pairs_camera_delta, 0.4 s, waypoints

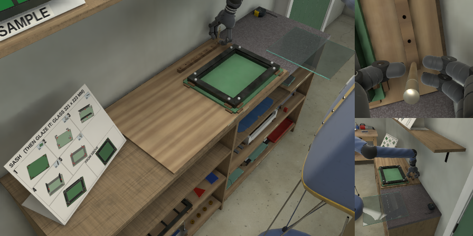R 218 -421 1872, -27 68 68, -53 -69 49, 25, tips 0 -24 159, 15 23 161, -15 23 160. Base. Camera 1124, 0 -69 -73

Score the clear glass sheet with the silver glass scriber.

position x=+1 y=+1 z=+4 rotation rx=+9.3 ry=+11.8 rz=-8.4 grip=+1 thumb thumb_x=+0 thumb_y=+0 thumb_z=+0 index index_x=+0 index_y=+1 index_z=+0 middle middle_x=+0 middle_y=+0 middle_z=+0 | base forward=+0 left=+0 turn_left=+0.0
